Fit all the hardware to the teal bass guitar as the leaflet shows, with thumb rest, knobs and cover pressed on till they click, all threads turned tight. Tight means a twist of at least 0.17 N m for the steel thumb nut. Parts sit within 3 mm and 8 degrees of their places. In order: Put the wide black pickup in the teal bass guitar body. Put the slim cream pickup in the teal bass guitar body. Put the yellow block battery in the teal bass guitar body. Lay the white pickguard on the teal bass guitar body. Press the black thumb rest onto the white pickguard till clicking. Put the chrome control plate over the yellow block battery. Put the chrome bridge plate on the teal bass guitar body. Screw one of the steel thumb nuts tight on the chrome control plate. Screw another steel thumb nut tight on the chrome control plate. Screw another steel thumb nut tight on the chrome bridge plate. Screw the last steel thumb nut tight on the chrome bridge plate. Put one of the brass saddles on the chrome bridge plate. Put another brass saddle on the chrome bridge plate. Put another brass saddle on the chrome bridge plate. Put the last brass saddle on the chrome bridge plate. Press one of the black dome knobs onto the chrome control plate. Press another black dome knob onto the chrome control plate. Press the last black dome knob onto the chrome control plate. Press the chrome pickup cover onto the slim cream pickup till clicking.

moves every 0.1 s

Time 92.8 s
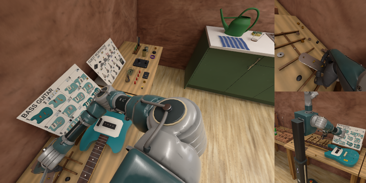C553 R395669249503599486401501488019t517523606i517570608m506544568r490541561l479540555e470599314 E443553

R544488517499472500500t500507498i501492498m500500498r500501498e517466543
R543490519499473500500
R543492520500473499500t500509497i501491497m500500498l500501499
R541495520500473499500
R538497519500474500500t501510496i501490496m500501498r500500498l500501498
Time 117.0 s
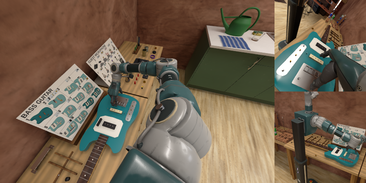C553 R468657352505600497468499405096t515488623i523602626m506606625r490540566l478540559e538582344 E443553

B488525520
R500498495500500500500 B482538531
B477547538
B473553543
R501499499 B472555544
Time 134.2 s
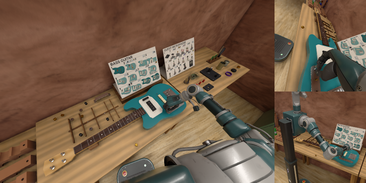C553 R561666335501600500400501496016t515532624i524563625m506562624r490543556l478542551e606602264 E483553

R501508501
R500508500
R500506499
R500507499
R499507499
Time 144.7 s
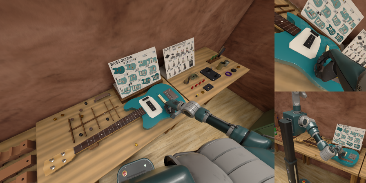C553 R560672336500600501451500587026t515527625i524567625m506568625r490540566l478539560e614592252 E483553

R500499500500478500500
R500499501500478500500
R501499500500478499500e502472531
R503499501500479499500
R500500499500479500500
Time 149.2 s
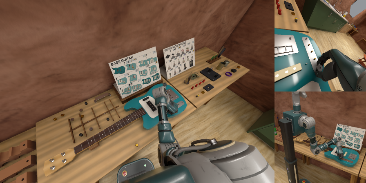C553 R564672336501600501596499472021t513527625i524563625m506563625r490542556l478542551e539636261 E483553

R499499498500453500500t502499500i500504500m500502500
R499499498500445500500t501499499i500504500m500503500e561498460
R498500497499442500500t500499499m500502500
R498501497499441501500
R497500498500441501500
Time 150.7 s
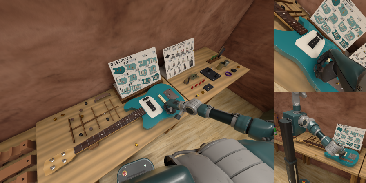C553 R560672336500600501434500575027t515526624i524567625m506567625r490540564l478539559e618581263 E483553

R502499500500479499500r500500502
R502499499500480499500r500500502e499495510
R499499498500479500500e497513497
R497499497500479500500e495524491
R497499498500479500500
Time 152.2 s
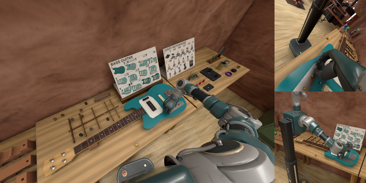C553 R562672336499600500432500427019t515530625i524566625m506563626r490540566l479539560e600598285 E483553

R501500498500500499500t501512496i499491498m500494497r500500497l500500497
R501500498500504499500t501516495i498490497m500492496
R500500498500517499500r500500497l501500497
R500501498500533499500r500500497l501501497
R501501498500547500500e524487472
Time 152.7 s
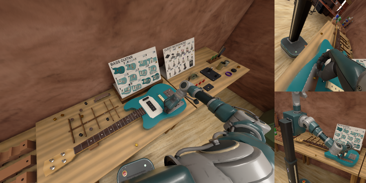C553 R561672336501600500412501453016t514532624i524563625m506562625r490540561l479540555e603597281 E483553

R501500499501555500500t503515495r500501497l500500498
R501500499501559500500r500501497l500500498
R500500499501556500500
R500499500501543501500t503514496r500501498l500501498
R500499500501530501500e511476496
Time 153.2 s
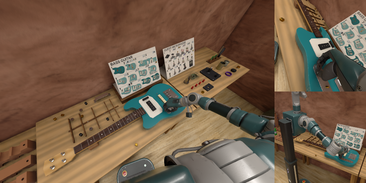C553 R561672336501600500406501535016t514532624i524564625m506562625r490541558l479540553e615584267 E483553

R500500500501524500500
R499500500500523500500r500501499l500501499
R499499500500523500500e503490500
R498499499500523501500e501505489
R497499499501523501500
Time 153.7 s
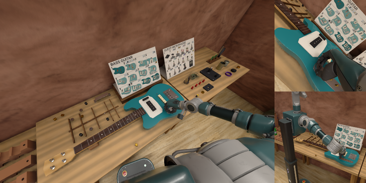C553 R561672336500600499430501571016t515531624i524564625m506561624r490542556l478542551e618578266 E483553

R498499499501523500500e495532467
R498500499500523500500
R499500499500525500500
R499500499500533500500
R499500500500542500500
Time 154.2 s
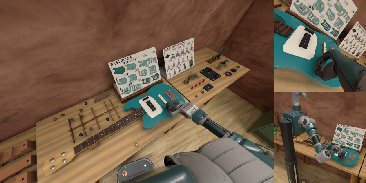C553 R561672336500600500479500598016t515531624i524563625m506561624r490542556l478542551e610600246 E483553

R499500500500549500500
R499500500499555500500e427562481
R499500501499558499500
R500501501499558499500
R500501501499558499500t501516495m499495499r499501499e429531524
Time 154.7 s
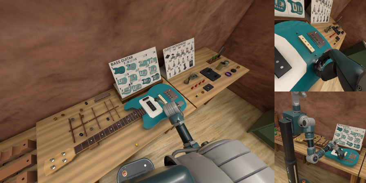C553 R563672336500600500573500569016t515530624i524563625m506560624r490542556l478542551e573631238 E483553

R500501500499558499500e444519536
R500500501499558499500e451512543
R501500501499558499500
R500500500499554499500t502509498i500497499m500498499
R500500500499546500500t502501500i500501500m500501500
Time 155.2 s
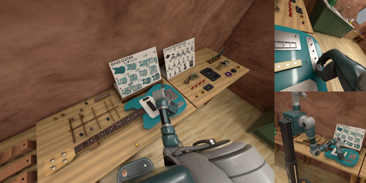C553 R563672336500600501598500481016t511529624i523561625m505560625r489543556l478542551e545636258 E483553

R499500499500523500500t502500500i500502500m500501500e474496520
R499500499500491500500t503499500i500503500m500502500
R499499499500465500500t502499500i500504500m500502500
R500499499500451500500t501498500i500504501m500503500e541503462
R499500499500444500500i500502500e559497460
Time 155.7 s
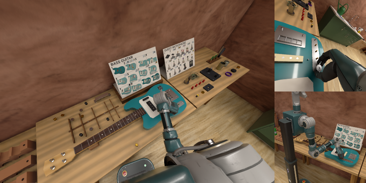C553 R563672336500600500599500513026t514524625i523566625m505564625r489543556l478542551e547637253 E483553

R499500499500441500500
R498499499501441500500e570481466
R497499499501441500500t500501499
R497499499500441501500t500502499
R496500501500441501500e578449497
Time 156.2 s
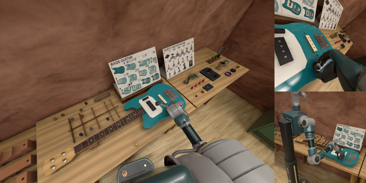C553 R562672337501600500545499589024t514525624i523566625m505562624r489543556l478542551e583625238 E483553

R498501502500444501500m501503501e577438513
R498500500500447501500m501503500r500499502l500499501
R498499499501452501500t501500501i500501501r501497503
R499498500501464501500r500498506l501498505
R499498500500474501500r500499504l501500504
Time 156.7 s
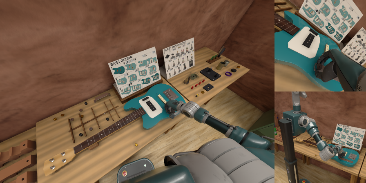C553 R560673336501600500454500589026t515526625i523567626m506567625r490540560l478540554e614593251 E483553

R498498500500478501500m500501501l501499503
R499498500500479500500r500500502l500500502
R501499500500479500500
R502499500500480500500r500500502l500500502
R502499500501481499500r500500502
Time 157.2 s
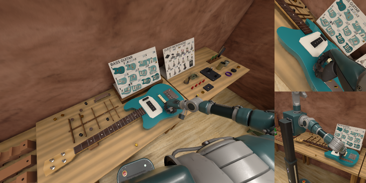C553 R561673336501600500426501567027t515526625i523567626m506568626r490540563l478540557e618575269 E483553

R499499498500480500500r500500502l501500502e497513497
R497499498500479500500r500500502e495525490
R498499497500479500500
R498500498500478500500l500499501
R499500500500466500500
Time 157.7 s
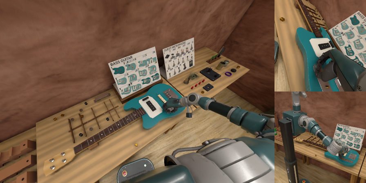C553 R561673336501600500404501529027t515526625i523567626m506568626r490540566l479539560e616583268 E483553

R499500499500451499500
R499500499500443499500
R499500499500442499500t500503500i500496500m500497500
R499499499499448499500t500506500i500494500m500494500
R499499499499460499500i500493500
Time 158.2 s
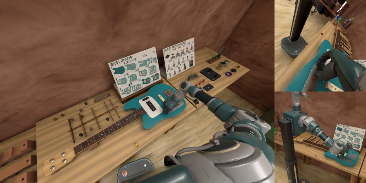C553 R561672336500600500421500438020t515530625i524565626m506564626r490540566l478539560e603596281 E483553

R500500499500489499500t500505500i500499500
R501500498500520499500t500505498i499495498m500497498l500500499
R502500498500542500500t500512496i499492497m500495497r500500497l501500498
R501500499500554500500t502517494i498488496m500492496l501500497e527482468
R501499500500559500500i498490497r500500497
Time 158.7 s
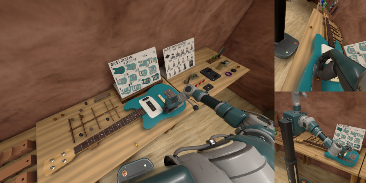C553 R561673336501600500401501488016t514532624i524563626m506563625r490540563l479539558e608593275 E483553

R500499500501558500500t504515495i498490497r500500497l501501497
R500498500501545500500r500500497
R500498500501531501500i498489497r500500497l501501498e512476495
R500499501501524500500r500501497l500500498
R500498501501523500500
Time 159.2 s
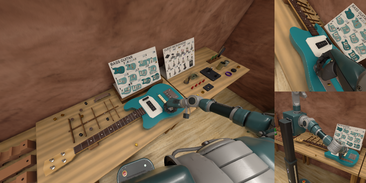C553 R561673336501600499415501553016t515532624i525564626m507562625r490541559l479540554e617580268 E483553

R499498500501522500500i497488496r500501497l500500498
R498498500501522500500e503495495
R498498500501522500500e501512482
R498498499501522501500t502516495m499494498r500501499l500501499
R499498499500522500500
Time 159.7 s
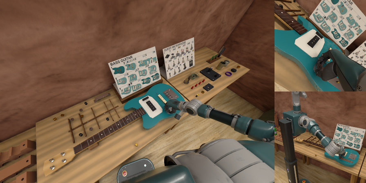C553 R560672336500600500443500582016t515531624i524563626m506562625r490542557l479540552e618581262 E483553

R499499499500523500500t503512497i498493498m500497499l500501499
R499499500500527500500r499501499l500501499e481544463
R499499499500536500500
R500499500500545499500t502513496
R500499500500552499500t502515495i498491497m500496498r500501500e437566471
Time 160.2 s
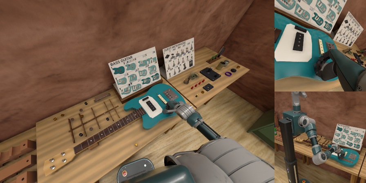C553 R561672336500600500505500600016t516531624i524563626m506562625r490543556l478542551e603609241 E483553

R500500500500555499500t502516495i498490497m500495498
R500500501500557499500t502517495
R500500501499558499500e426540516
R501500501499558499500t502518494
R501500500499558499500e442518537
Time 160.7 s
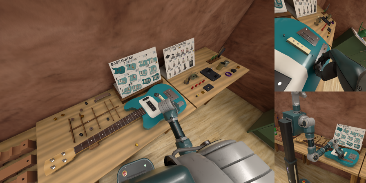C553 R563672336499600501590500543016t515530624i524562625m506561625r490543556l478542551e565634243 E483553

R501500500499558499500
R501500500499556499500t502515496i499493498m500497499e451504545
R501500500499550499500t501506499i500498500m500499500
R501499500499541499500t501500500i500501500m500501500e461495535
R501500500499524500500t502499500i500502500
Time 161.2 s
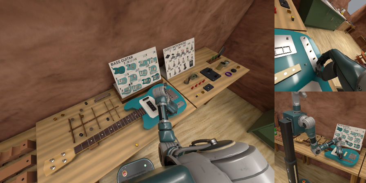C553 R563672336500600500590500456019t513528625i524562626m506562625r490543556l478542551e539636263 E483553

R500500500500508500500t502499500i500503500m500502500e488498509
R500500499500501500500t502498500i500504500m500502500
Rt501498499i500505500m500504499
Rt501498499i500505500
R500500500500493500500m500502500
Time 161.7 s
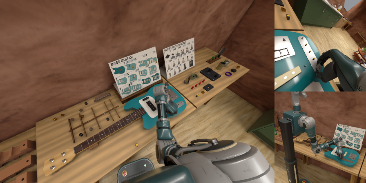C553 R563672336500600500589500454026t515525624i524566625m506566624r490543556l478542551e536635265 E483553

R500499499500478500500t501500500
R500499498501463500500t500501501i500502501
R500500498501451500500r500499502l500499501e541504460
R500500499501445500500i499500500l500499502e560497459
R499500499500442500500t500501500i500499500
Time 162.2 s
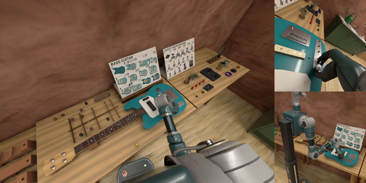C553 R563672336501600500598499522027t515525625i524568626m506566625r490542557l478541552e554636249 E483553

R499500499500442500500t500501499r500500501e569481465
R498500499501442500500
R498500499501442501500
R496500502501441502500e578451496
R498501503500443501500m501504502e578440512
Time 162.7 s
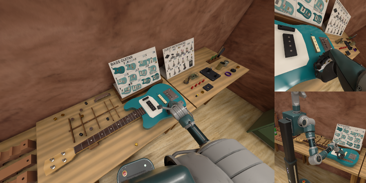C553 R562672337501600500516499599026t515526624i524567626m506566625r490542558l478541553e591620238 E483553

R499499502500447501500r500499501l501500501
R498499500500452501500
R500498500501463501500r500500502l500500502
R501498501501474501500r500500501
R500499501500479501500r500500502
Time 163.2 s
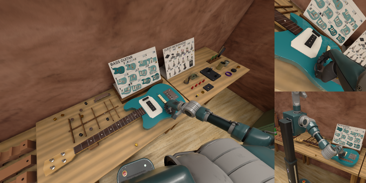C553 R560673336500600500447500585026t515526624i524568626m506567625r490542560l478541555e616589255 E483553

R499499501500479500500r500498503l500500502
R500498500500479500500r500498503
R501498500501480499500r500499503
R502499500501481499500r500500502l501500502
R499500498500480500500r500500502e497510499
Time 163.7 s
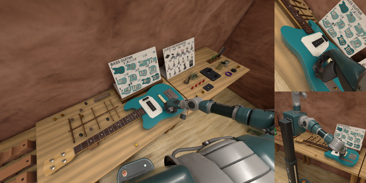C553 R561673336501600501420501560027t515526624i524568626m506567625r490540564l478540557e618574270 E483553

R497499498500479500500e495522492
R497499497500479500500l500499501
R498499498500479500500
R499500499499467500500
R499500500499452500500l501499501
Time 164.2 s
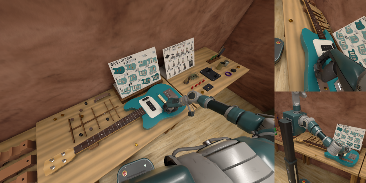C553 R561673336501600500401501513027t515526624i524568626m506567625r490540565l478539559e614585269 E483553

R499500500500443500500
R499500499500442499500i500497500m500498500
R499499499500448499500t499504501i500493500m500495500
R499499499500458499500m500495500
R500499498500486499500t500504500i500499499m500499500
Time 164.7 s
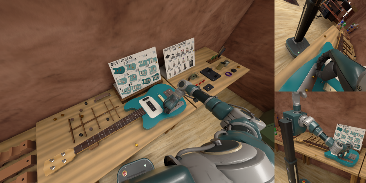C553 R561673336500600501427500432020t515529625i524564626m506563626r490540566l479539560e601597283 E483553

R501500498500517499500t500506500i499500499
R502500498500541500500t501506499i499494499m500497499
R501500498500553500500t502511497i498489498m500492497r500501498l500501498e527483469
R500500499500558500500t503516494i498486496m499488495r500500497l501500497
R500500500500558500500r500500497l501500497
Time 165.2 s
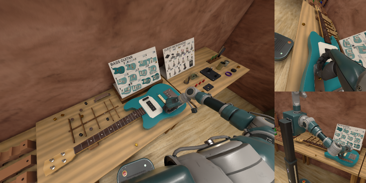C553 R561673336501600500400501507016t514532624i524562626m506563625r490540563l479539557e611590272 E483553

R500499500501547501500r500500497l501500497
R500499501501533501500r500500497e512476493
R501499501501525500500m500491497r500500497l500500498
R501499501501522499500r500500497l500500498
R500499501501521500500
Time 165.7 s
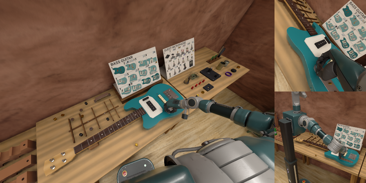C553 R561673336501600499419501558015t514532624i525562626m505562625r490540559l479539554e618578268 E483553

R500498501501522500500t504515495r500501498l500501498e503493497
R499498500501522500500e502506486
R499499500501522500500
R499499499500522500500m500493497r499501499l500501499
R500499499500523500500
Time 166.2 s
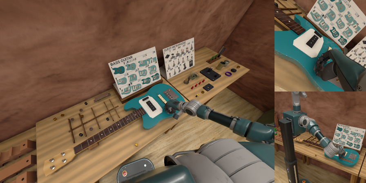C553 R560673336500600500448500585015t516531624i525562626m505561625r490541557l479541552e617584260 E483553

R500499500500524500500
R500499499500533500500t501517495r500501499l500501499
R500499500500542499500e456564458
R500499500500550499500
R500500500500554499500r500502499
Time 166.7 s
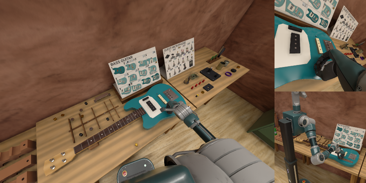C553 R561672336499600500519500598015t515531624i525561625m505561625r490542556l478542551e598614239 E483553

R501500500500557499500e427553497
R501500500499558499500
R501500500499558499500
R501500500499558499500e438522534
R501500499499558499500i498492497m501495497e448512541
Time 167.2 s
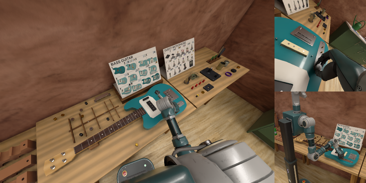C553 R563672336499600501596500529015t514530624i524560625m505560625r490543555l478542551e561635246 E483553

R502500499499557499500t502517495i498493498
R501500499499552499500t501508498i499497499m500497499
R501499500499544499500t501500500i500501500m499500500
R501500499499520499500t502499500i500501500m499500500e475497518
R500500499499488500500t502499500i500502500m500501500
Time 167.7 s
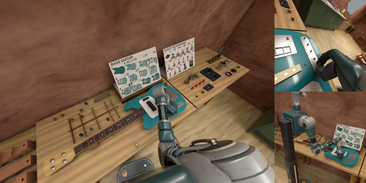C553 R563672336500600501592500460018t513528625i524560625m505561625r490543555l478542551e539636263 E483553

R500500499500463500500t502499500i500503500m500502500
R501499499501449500500t500497500i500504500m500503500e545503460
R501499499501443500500t500497500i500505501m500504500e561496458
R500500499500441500500t499498499i500503500
R498500499501441500500m500501500e571479466
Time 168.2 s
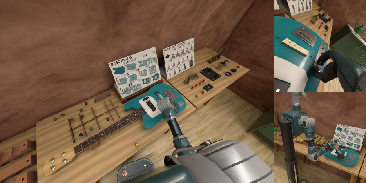C553 R563672336500600500589500545027t515524625i524566625m505566625r490543555l478542551e561635245 E483553

R497500499501441500500
R497499499501440500500t500501500
R495500501501440501500e579448498
R495502501500443501500m501503501
R498500501500447501500t500501500m500502500
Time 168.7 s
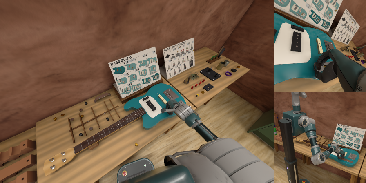C553 R561672336501600500493500600027t514524624i524566625m505566625r490543555l478542551e600612240 E483553

R498499500500453501500m500501500r500498502l500499502
R499498499500465501500t500501500i500501500m501501500r500499504l500499503
R499498499500475501500t500501500r500498507l501498506
R499499499500478500500l500499504
R499499500501479500500t500501500i499500500r500500504
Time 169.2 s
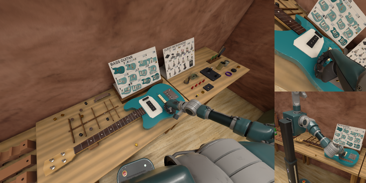C553 R560672336501600500440501580027t515525624i524567625m506567625r490541562l478540556e617584260 E483553

R500499500501480500500r500500502l500500502
R502499500500480500500r500500502
R502499499500480499500
R499499498500480500500r500500502l501500501e497511498
R497499497500480500500r500499501e495524490
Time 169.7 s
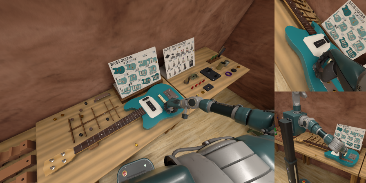C553 R561673336501600500415501553026t515526624i523567625m506567625r490541565l479540558e618576269 E483553

R498499497500479500500r500499501
R498500498500477500500l500499501
R499500499500465500500
R499500499500451499500
R499500500500443499500i500499500
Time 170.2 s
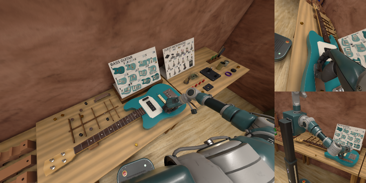C553 R561673336501600501401501490026t515526624i523567625m506567625r490540566l479539559e612589271 E483553

R499500500499442499500t500502500m500498500
R499500499499449499500t500504500i500496500m500496500
R499500499500458499500m500496500
R500499498500475499500t500504500i500501500m500501500
Rt500503500i500502500
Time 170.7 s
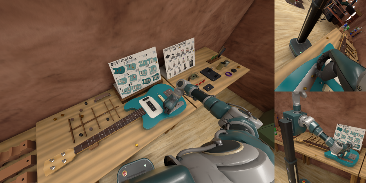C553 R562673336500600501431501427021t515530624i524566625m506565625r490540566l479539559e600597285 E483553

R501500498500499500500t500504499i500497499m500497499
Rt501510497i499493499m500493498r500500497l501501498
Rt501515495i499490498m500490497
R500499499500502499500t501516495m500490497r500500497l501500497
R500499499500514499500r500500497l500500498
